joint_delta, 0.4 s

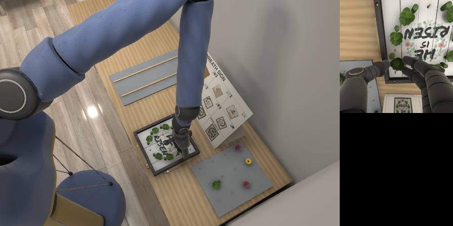R joints 134 59 117 127 20 -15 84, 91 -695 72, -3 -2 -100, 96 26 -3, 28, tips 0 -27 176, 15 24 178, -15 25 178. Torso joints 849. Base. Camera -342 -615 1187, 50 -3 -87, -9 -100 -2

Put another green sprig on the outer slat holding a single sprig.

R495509519498487496501485t500505499i500497499m500494498
